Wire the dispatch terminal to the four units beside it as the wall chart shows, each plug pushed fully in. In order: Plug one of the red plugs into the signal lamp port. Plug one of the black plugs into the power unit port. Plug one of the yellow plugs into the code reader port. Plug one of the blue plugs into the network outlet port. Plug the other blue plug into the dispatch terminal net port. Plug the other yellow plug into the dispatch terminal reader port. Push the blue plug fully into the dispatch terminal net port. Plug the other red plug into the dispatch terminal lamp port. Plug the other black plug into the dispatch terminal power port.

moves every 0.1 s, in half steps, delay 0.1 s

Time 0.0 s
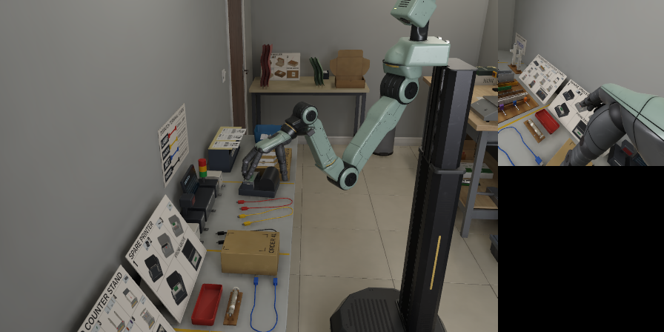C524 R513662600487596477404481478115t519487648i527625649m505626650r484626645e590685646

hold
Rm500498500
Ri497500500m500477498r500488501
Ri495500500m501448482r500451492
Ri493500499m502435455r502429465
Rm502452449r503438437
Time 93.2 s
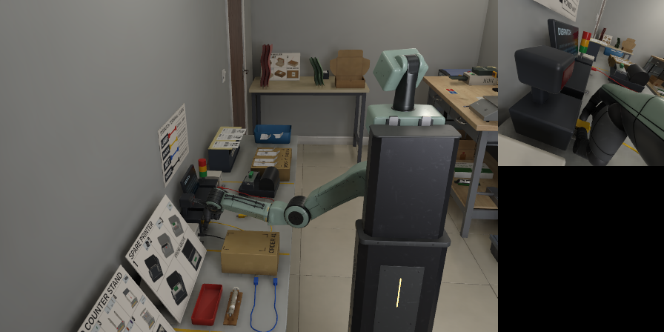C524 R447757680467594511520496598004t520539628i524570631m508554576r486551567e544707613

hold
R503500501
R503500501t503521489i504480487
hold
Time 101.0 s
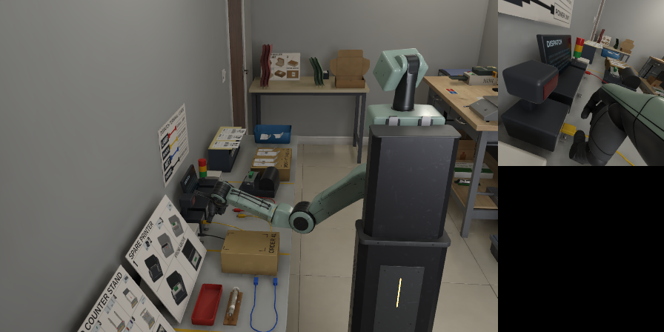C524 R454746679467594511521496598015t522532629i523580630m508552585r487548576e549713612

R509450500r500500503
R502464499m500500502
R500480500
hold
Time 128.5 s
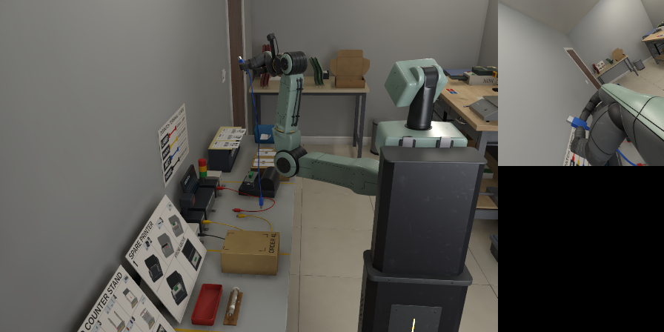C524 R495576659409526533534500594004t523538628i524569630m508554575r486552567e536652612

B567500498
B566500498
B565500499
B564500499
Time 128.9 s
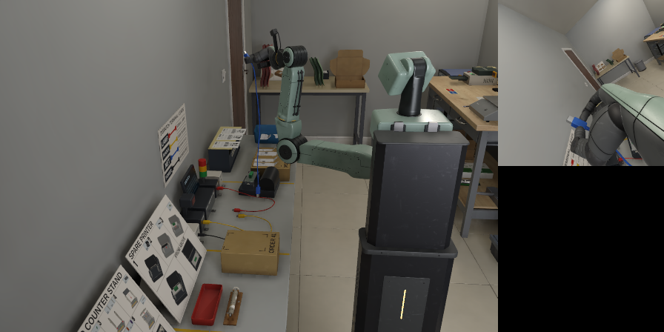C524 R499576693409526533535500594004t523538628i524569630m508554575r486552567e541652649

B562500499
B560500499
B559500499
B557500499
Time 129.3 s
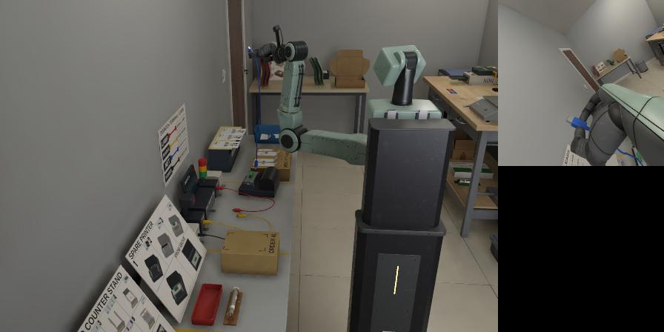C524 R503576720409526534535500594004t523538628i524569630m508554575r486552567e545652675

B555500499
Ri502491495 B552500499
B549500499
B546500499
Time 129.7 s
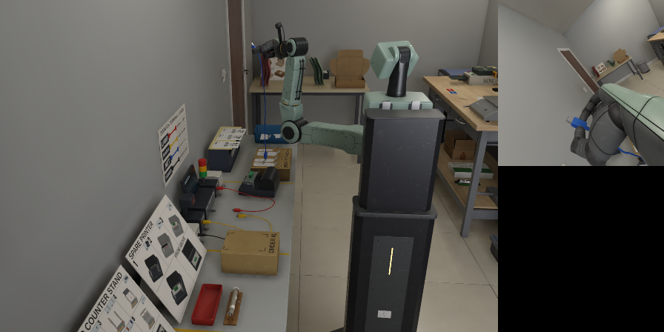C524 R507577744409526534535500594004t523539628i525569630m508554575r486552567e548652699

B543500499
B540500499
B537500499
B534500499
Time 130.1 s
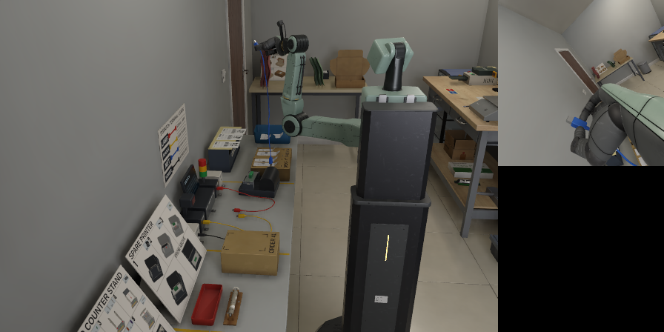C524 R509576763410526534535500594004t523539628i525569630m508554575r486552567e551652717

B530500499
B526500500
B522500500
B518500500
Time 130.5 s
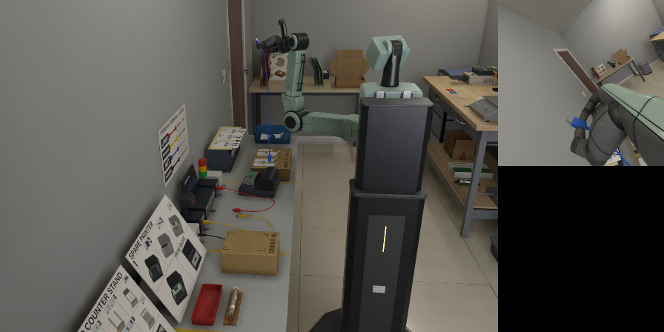C524 R511577776410526534535500594004t523539628i525569630m508554575r486552567e553652729

B515500500
B511500500
B506500500
hold
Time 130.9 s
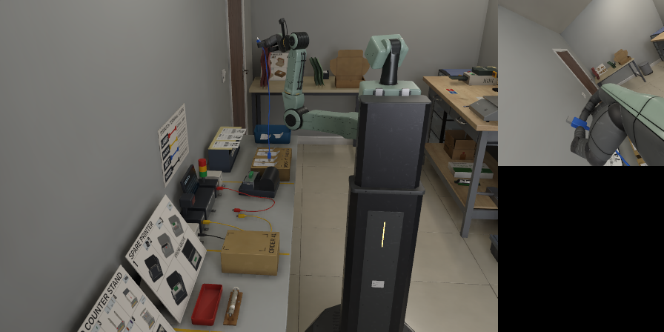C524 R512577782410526534536501593004t523539628i525569630m508554575r486552567e553652734

hold
hold
hold
hold
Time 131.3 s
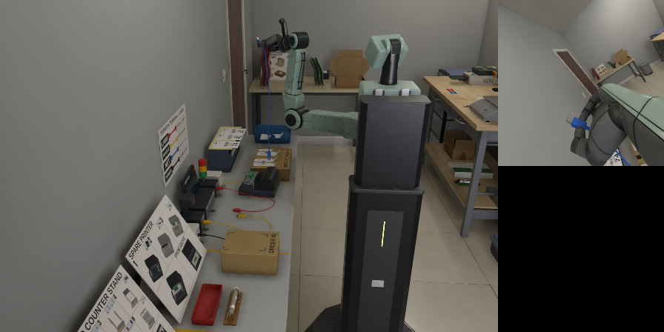C524 R512576781410525534536500593004t523539628i525569630m508554575r486552567e553652734

hold
hold
hold
hold
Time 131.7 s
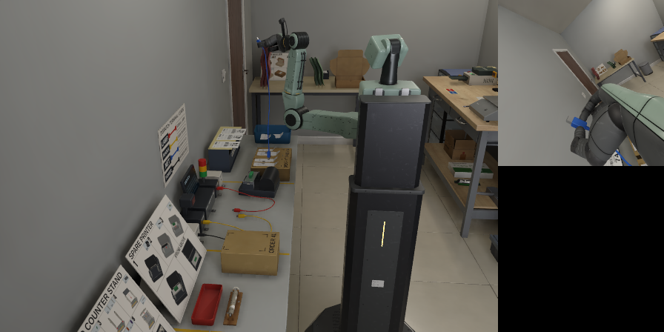C524 R512576781410525534536500593004t523539628i525569630m508554575r486552567e553652733

hold
hold
hold
hold
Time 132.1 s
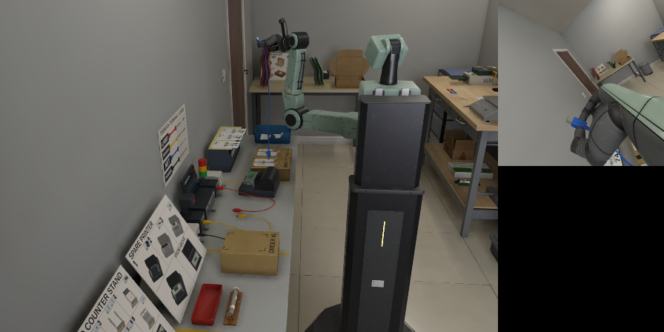C524 R512576782410526534536500593004t523539628i525569630m508554575r486552567e553652733

hold
hold
hold
hold
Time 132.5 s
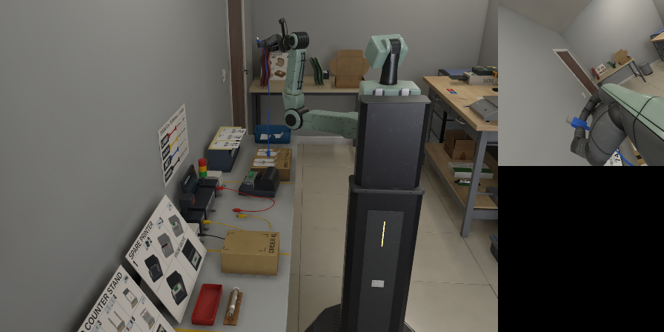C524 R512576782410525534536500593004t523539628i525569630m508554575r486552567e553652733

hold
hold
hold
hold
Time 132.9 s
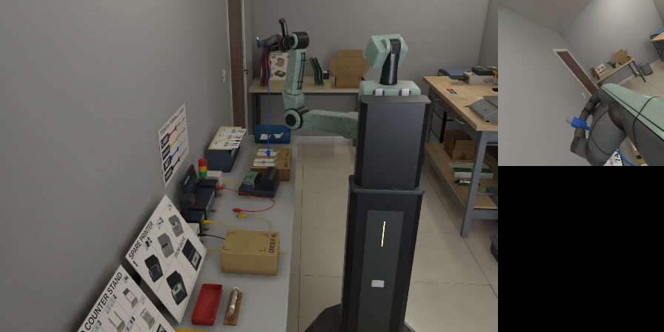C524 R512576782410525534536500593004t523539628i525569630m508554575r486552567e553652733

hold
hold
hold
hold
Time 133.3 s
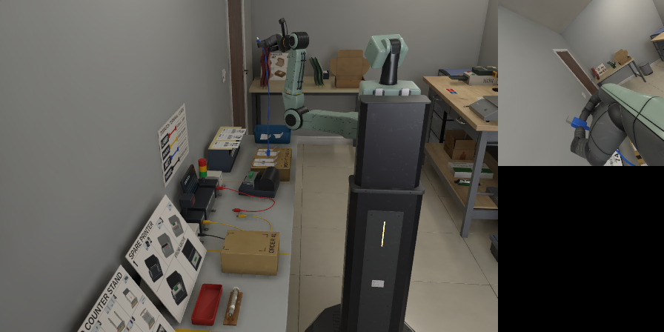C524 R512576782410525534536500593004t523539628i525569630m508554575r486552567e553652733

hold
hold
hold
hold
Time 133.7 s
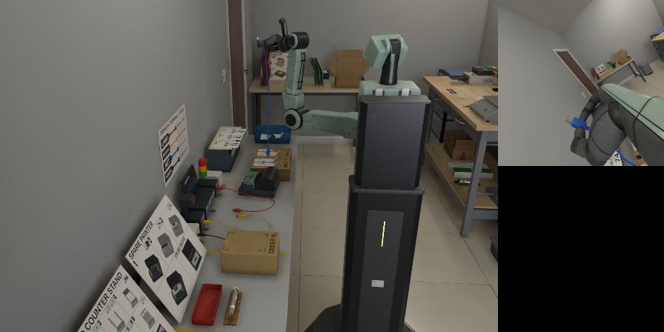C524 R512576782410525534536500593004t523539628i525569630m508554575r486552567e553652733

hold
hold
hold
hold
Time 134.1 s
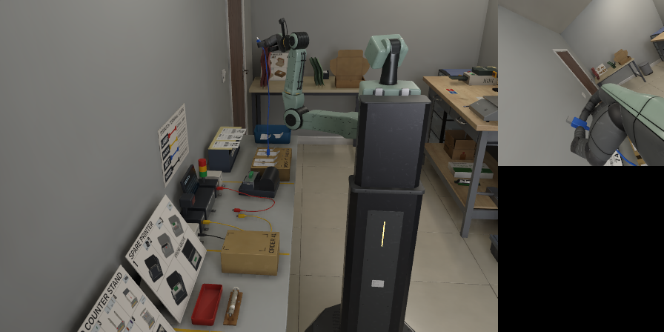C524 R512576782410525534536500593004t523539628i525569630m508554575r486552567e553652733

hold
hold
hold
hold
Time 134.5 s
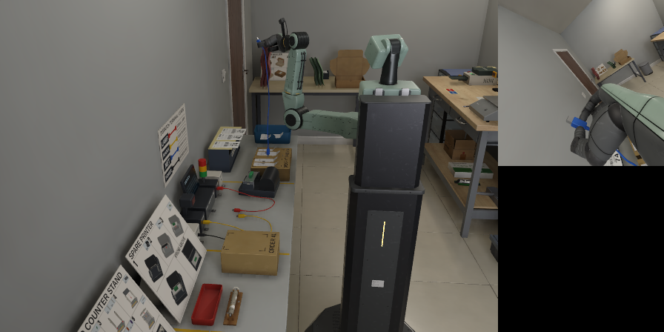C524 R512576782410525534536500593004t523539628i525569630m508554575r486552567e553652733

hold
hold
Rt502510496
hold
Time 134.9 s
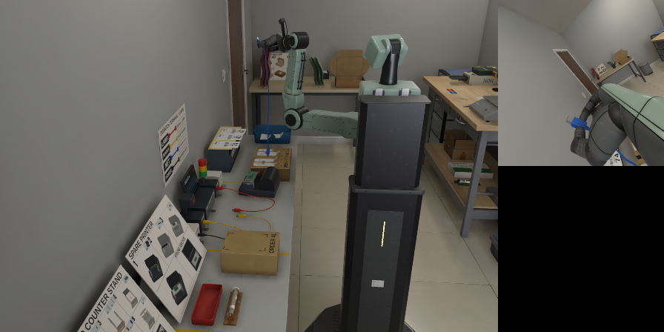C524 R512576782410525534536500593004t523539628i525569630m508554575r486552567e553652733

hold
hold
hold
hold
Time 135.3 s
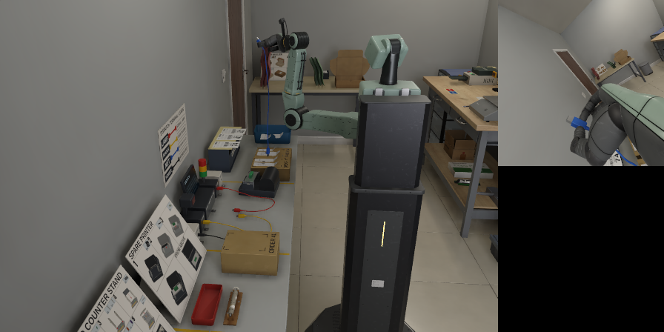C524 R512576782410525534536500593004t523539628i525569630m508554575r486552567e553652733

hold
hold
hold
hold
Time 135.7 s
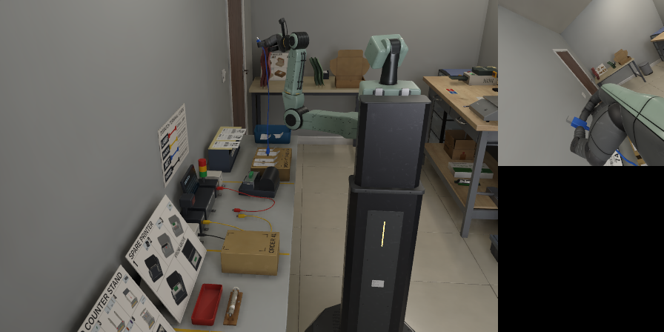C524 R512576782410525534536500593004t523539628i525569630m508554575r486552567e553652733

hold
hold
hold
hold
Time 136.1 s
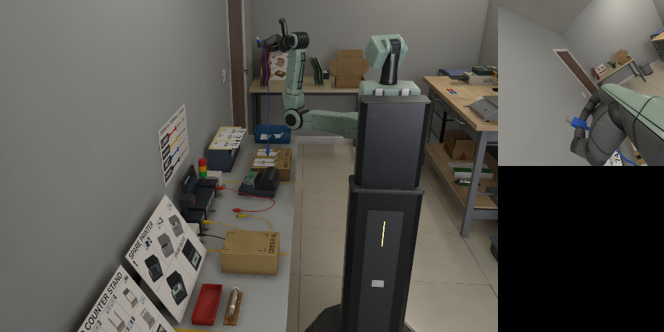C524 R512576782410525534536500593004t523539628i525569630m508554575r486552567e553652733

hold
hold
hold
hold
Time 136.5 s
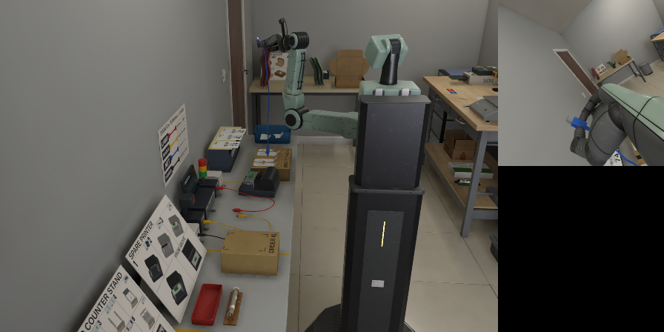C524 R512576782410525534536500593004t523539628i525569630m508554575r486552567e553652733

hold
hold
hold
R499500498
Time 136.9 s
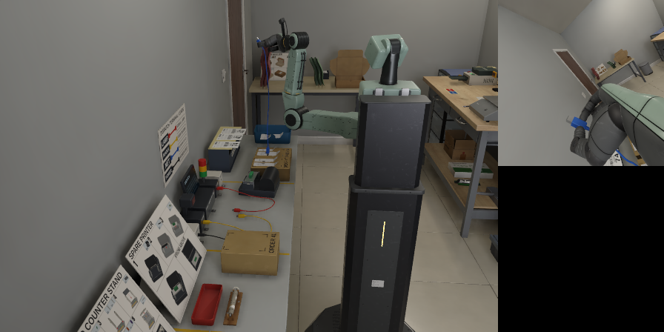C524 R512576782410525534536500593004t523539628i525569630m508554575r486552567e553652733

R486502487499500498500
R472504474499498494500
R457504459498498492500
R448506451498498492500
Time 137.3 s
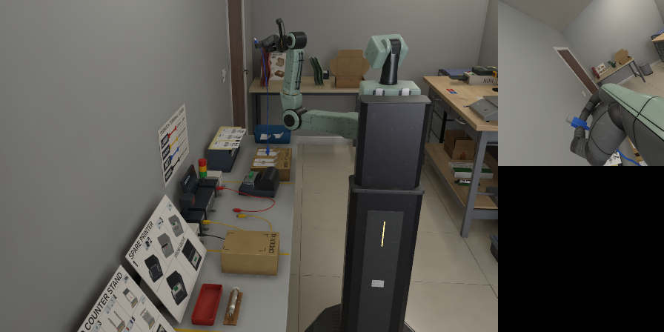C524 R507577776410529533535500594004t523539628i525569630m508554575r486552567e549651728

R445508450497498490500
R446506452497498490500
R446506452497498490500
R445506450497498490500
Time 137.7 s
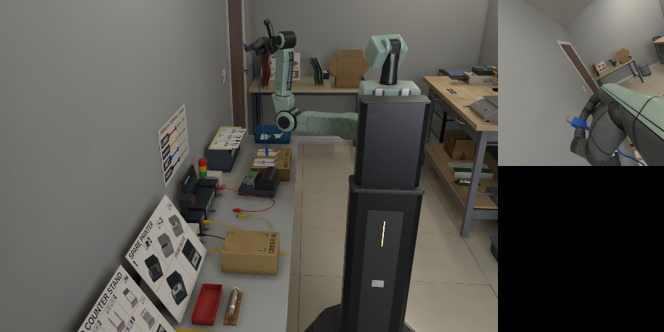C524 R496579767412535531533500594004t523539628i525569630m508554575r486552567e543649719

R445508450497496490500
R445508450497496490500
R446506452498498492500
R446506452496498493500
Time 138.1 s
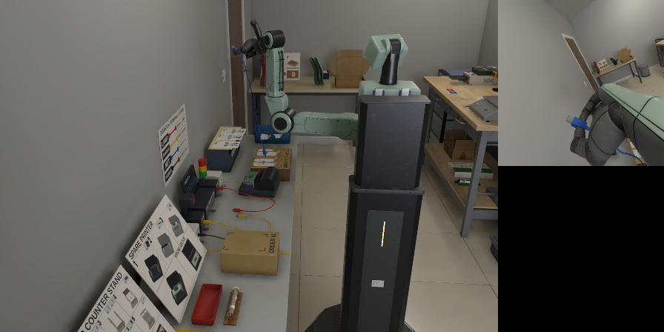C524 R482581755414543528531500595004t523539628i525569630m508554575r486552567e536646704

R445508450495498491500
R447508454497498490500
R460504465499498494500
R476506477500498496500
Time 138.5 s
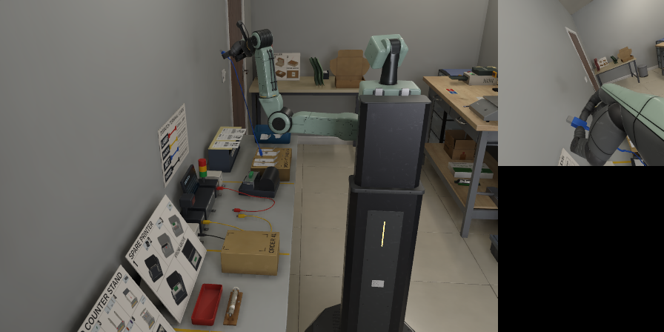C524 R472583745417549526530500595004t523539628i525569630m508554575r486552567e533643696

R490524490i501491496
R499546498498498496500
R501566502
R501582502497500495500
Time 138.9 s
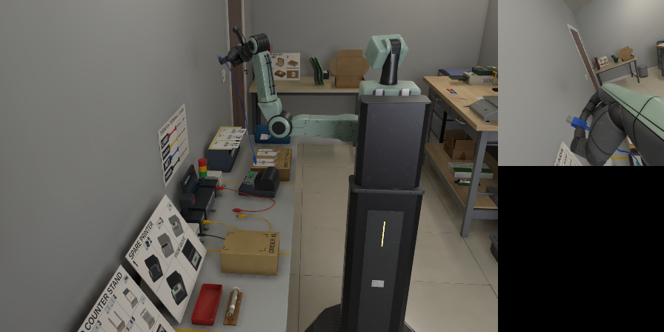C524 R470592743418551525529500596004t523539628i524569631m508554575r486552567e532650693

R500588500499500494500
R502586499499500494500t502512495i502489494
R504588498497500495500t502514494i502487493
R506588499497500495500t502516492i503485491
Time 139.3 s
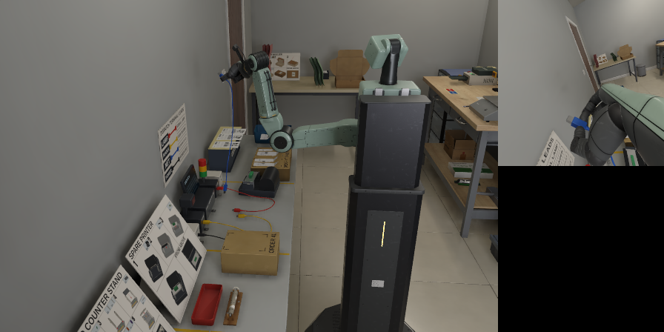C524 R470612743420555524529500596003t523539629i524569630m508554575r486552567e535666693

R513586500t502512495i502489494
R520584498500500496500t502509496i502491495
R528584496t502511495i500489494
R534582495t502514494i502487493
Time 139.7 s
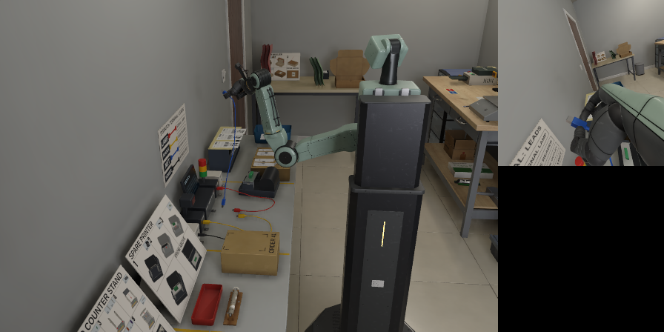C524 R475631743421557524528500596003t523539629i524568630m508554575r486552567e541684692

R537580496t502516492i503486491
R537580496t502518491i503484490
R535580497t503520489i504482488
R534582500498500496500t503521489i504481487
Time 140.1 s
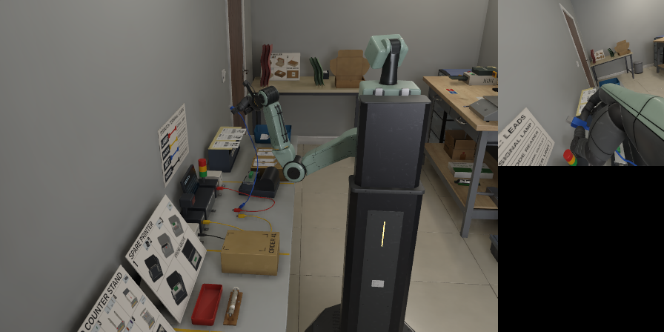C524 R482649742421557524529500596003t523539628i527569631m508554575r486552567e551701690

R533582502496500493500t503522489i502479487
R531582503496500489500t503521490i503480488
R529580507497502486500t502517492i503484491
R526580511496502484500t503515493i503485492
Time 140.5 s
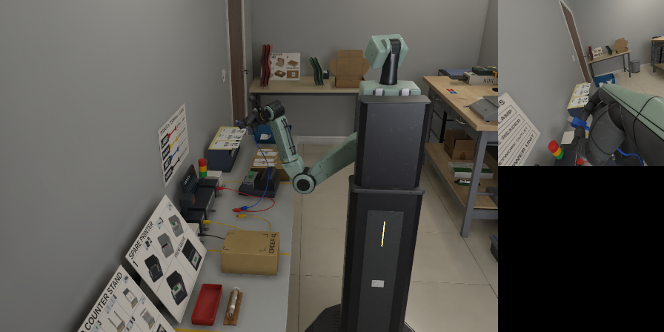C524 R490668743425563523529500596003t523539629i526569631m508554575r486552567e561713689

R526580511496500484500t503517492i502483490
R526582511493500483500t503516493
R524582514493500483500t503514494i497485491
R519580519495500482500t503511496i502489494
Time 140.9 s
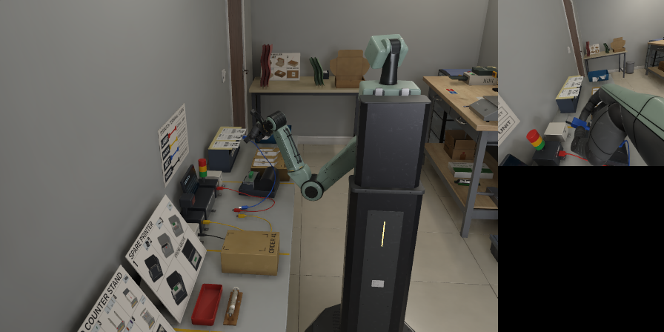C524 R495686745434572520529500596003t523539629i525568632m508554575r486552567e570721689

R509576529495498478500t502511495
R498572542494496476500t502513494i499487492
R489566554494496476500t502512495i500488493
R481560561495496478500t503514493i502486491
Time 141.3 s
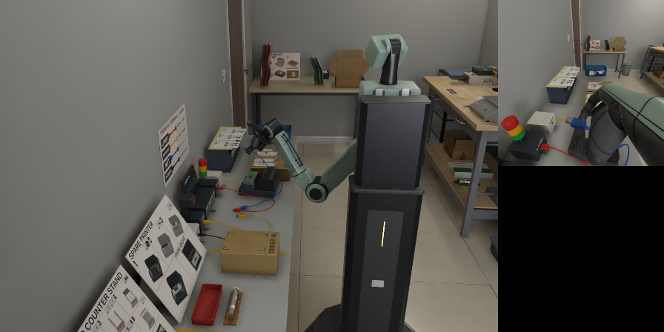C524 R496703754447583515527500596003t523539629i524568631m508554575r486552567e574723693

R477556563495496478500t503517492i503485491
R477558563495496478500t503519491i503483489
R477556563494492481500t503520490i500481487
R476556561496490484500t504522488i500479485
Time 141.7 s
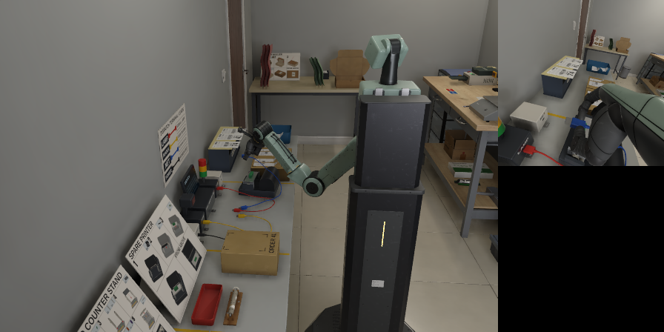C524 R492717767461592508522501597003t523539629i526568632m508554575r486552567e571718700

R477556558498486492500
R477556554499480498500i504479486
R478554551502476504500
R477552549502476508500
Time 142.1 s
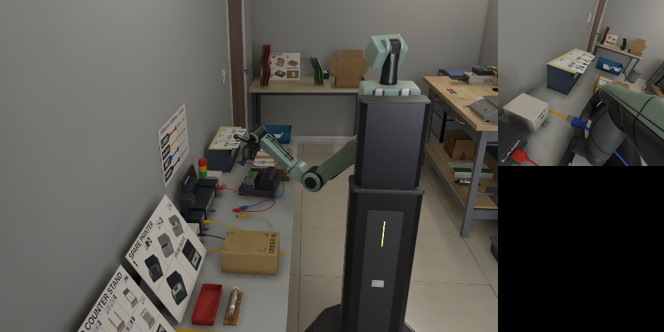C524 R486729779464593502508501600003t524539629i524568631m508554575r486552567e573717706

R481544540502480508500
R487532530501484506500
R492516515
hold
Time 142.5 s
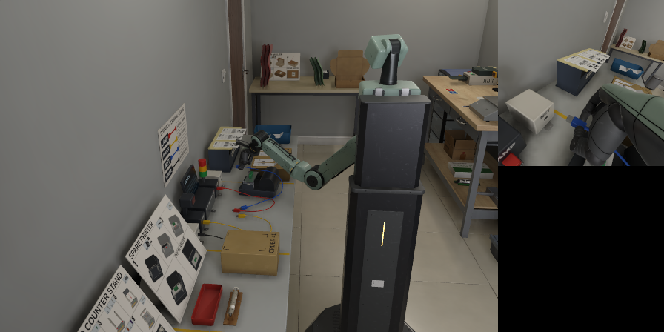C524 R483737786461592497496502600003t524539629i524568631m508554575r486552567e575717709

Rt502521489i504481488
R499498498501500502500t502517491i503485490m500500499r500500499
Rt501513494i502488493
Rt502511495i501489493
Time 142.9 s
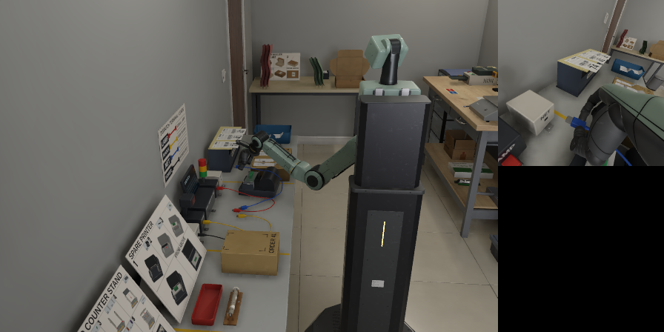C524 R483737786460592498496501600003t523539629i528568631m508554575r486552566e576717709

hold
Ri502489494m500500501r500500501
hold
hold
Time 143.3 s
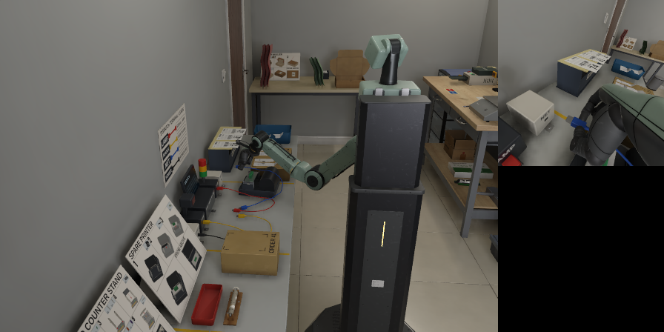C524 R483737786460592498496501600003t524539629i525569631m508554575r486552567e576717709

hold
hold
hold
R488516502
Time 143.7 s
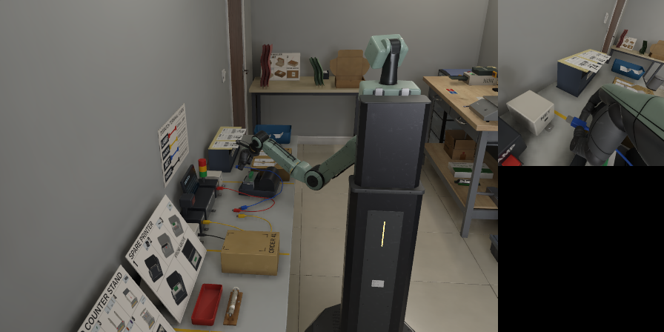C524 R483737786460592498496501600003t524539629i525569631m508554575r486552567e576717709

R476532506502502499500
R467542507504506498500t501512495
R464548506504506498500t501514493i502486492
R463550507504506498500t502516492i503485491
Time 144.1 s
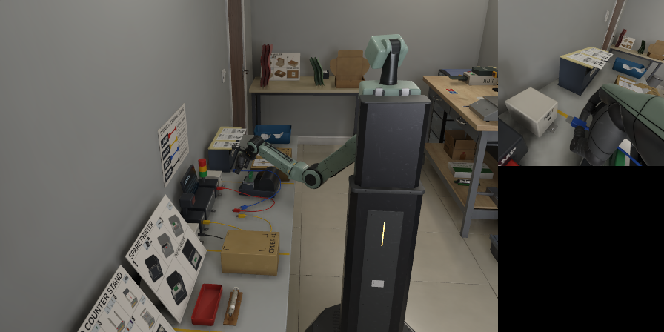C524 R477746787462592500499500600003t524539629i524569631m508554575r486552567e572714709

R463548507503506501500t502519491i504483489
R467542507503506501500t502521490i504481488
R471534505t503523488i505479486
R474520503503502501500
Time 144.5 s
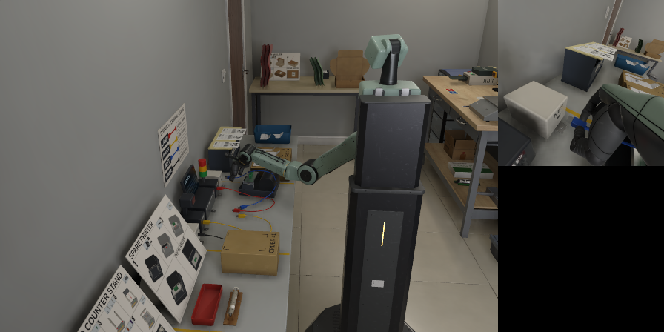C524 R469755789462593503503498600003t524539629i524569631m508554575r486552567e566708710

R481512503
R488504502t502521489i504480487
Rt502517492i504484490m500500499r500500499
Rt501512494i502488493
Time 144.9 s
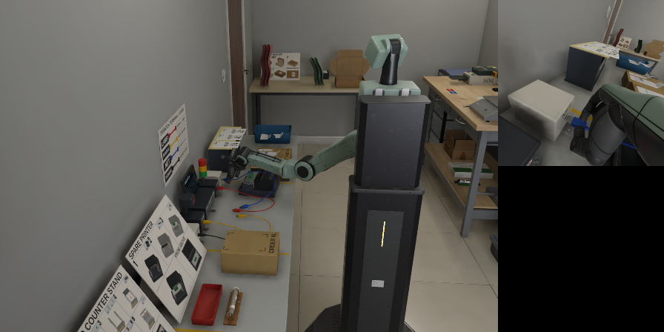C524 R466757789462592503503498600003t524539629i524569631m508554575r486552567e564706711

R503500501t501511495i502489494
hold
Rm500500501r500500501
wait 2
R497500499500502500500
